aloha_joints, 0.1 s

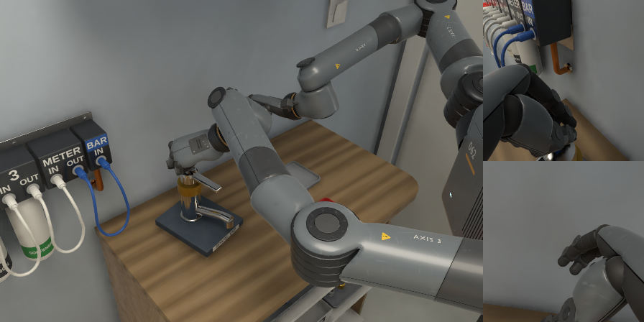R joints 90 101 -97 128 -148 56 -48, 570 -318 189, 58 21 -79, 61 -75 25, 67, tips 17 5 123, 27 88 125, 6 88 125, -16 88 121. L joints 85 15 -64 62 -143 72 -70, 682 -162 187, 32 -42 -85, -84 -54 -4, 0, tips 18 -40 123, 24 -52 125, 6 -46 120, -13 -41 61. Torso joints 593. Base. Camera 435 595 796, 11 -78 -61, -99 -16 2
[1.492, 0.265, -1.123, 1.085, -2.488, 1.263, -1.217, 0.00, 0.018, -0.040, 0.123, 0.024, -0.052, 0.125, 0.006, -0.046, 0.120, -0.013, -0.041, 0.061, 1.578, 1.771, -1.699, 2.226, -2.581, 0.976, -0.841, 0.69, 0.017, 0.005, 0.123, 0.027, 0.088, 0.125, 0.006, 0.088, 0.125, -0.016, 0.088, 0.121, 0.593, 0.000, 0.000, 0.000]

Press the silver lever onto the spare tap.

[1.476, 0.254, -1.127, 1.078, -2.501, 1.256, -1.213, 0.00, 0.017, -0.043, 0.122, 0.024, -0.050, 0.124, 0.006, -0.049, 0.124, -0.013, -0.041, 0.061, 1.574, 1.765, -1.702, 2.220, -2.585, 0.973, -0.837, 0.69, 0.017, 0.004, 0.123, 0.028, 0.087, 0.125, 0.006, 0.088, 0.125, -0.016, 0.088, 0.121, 0.594, 0.000, 0.000, 0.000]
